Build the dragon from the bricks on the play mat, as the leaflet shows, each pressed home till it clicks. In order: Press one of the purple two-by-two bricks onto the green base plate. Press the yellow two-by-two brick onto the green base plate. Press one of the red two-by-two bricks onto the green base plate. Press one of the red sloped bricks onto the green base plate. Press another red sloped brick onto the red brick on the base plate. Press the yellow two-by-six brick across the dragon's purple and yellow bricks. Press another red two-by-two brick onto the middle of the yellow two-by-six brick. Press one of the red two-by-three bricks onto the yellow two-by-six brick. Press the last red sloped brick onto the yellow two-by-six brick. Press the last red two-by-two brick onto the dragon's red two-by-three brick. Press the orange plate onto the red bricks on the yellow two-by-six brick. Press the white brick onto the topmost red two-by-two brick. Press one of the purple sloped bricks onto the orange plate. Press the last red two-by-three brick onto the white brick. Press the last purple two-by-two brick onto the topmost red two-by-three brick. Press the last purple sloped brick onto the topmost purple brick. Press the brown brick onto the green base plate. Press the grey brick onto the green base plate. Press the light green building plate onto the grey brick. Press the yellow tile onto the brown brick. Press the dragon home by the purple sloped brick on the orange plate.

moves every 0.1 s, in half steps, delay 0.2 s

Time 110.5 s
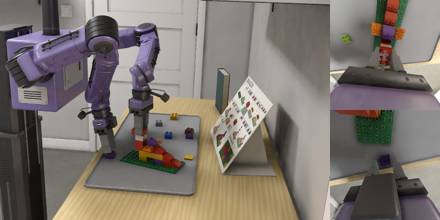C518 R457655599520598496481500402042e460541545 L486635595501600500457500409031e486558676

hold
R498506500500500500460 L500494500
R500502500500500500460 L500480500
R500500500500500500462 L502462502500502500500
L513442515500508500500
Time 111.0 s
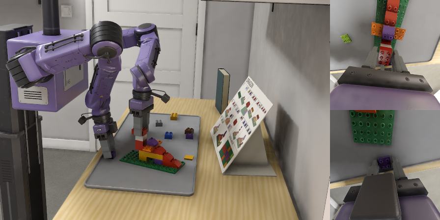C518 R457660599520598496481500402042e462544546 L486635595500600500457500409042e486558675

R500496500 L527432534500518500500
R500480500500504500500 L549442560500530500500
R500456500500506500500e481468486 L564460579500542500500
R504426500500510500500e466446475 L575486594500548500500
R508400499500512500500e449430464 L578504601500550500500
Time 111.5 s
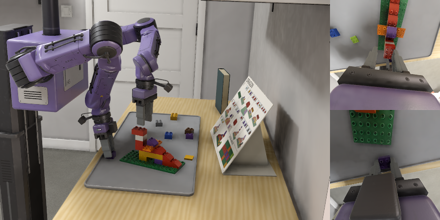C518 R457659599520598496481500402031e461544546 L490625599500600500450500413042e485552681

R520382498500514500500e436422453 L580518601500550500500
R535372495500514500500e426428444 L580526599500550500500
R557374492500514500500e430444442 L579532597500550500500
R579386488500514500500e442464449 L578538599500550500500
R599412486498514500500e467486463 L579544597500552500500
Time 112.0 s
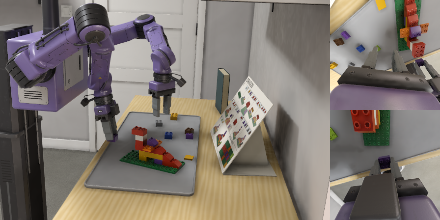C518 R459640599520598495473501404031e451531538 L505625619500600500424500435042e484551698

R610442485498514500500e490504479 L577550594500552500500
R603476486500514500500 L575556592502552500500
R589504487500514500500 L571564590502550500500
R561520491500512500500 L566568581500550500500
R535526495500510498500 L557572571500550500500
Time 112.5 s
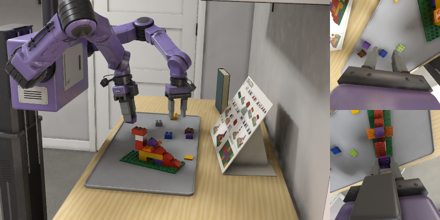C518 R478623596519598492463500407031e445527531 L521634638500600499406500466042e482555709

L542572553500550500500
R504510500 L529568536500550498500
R502502498500500500500 L516554521500542498500
L509540511500534498500
R500500500 L504522504
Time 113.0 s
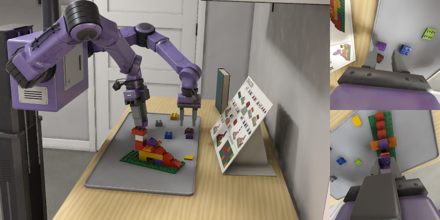C518 R486626595519598491457500409031e448530533 L532648652499600500400499501042e482562711

hold
L500502500
hold
hold
hold
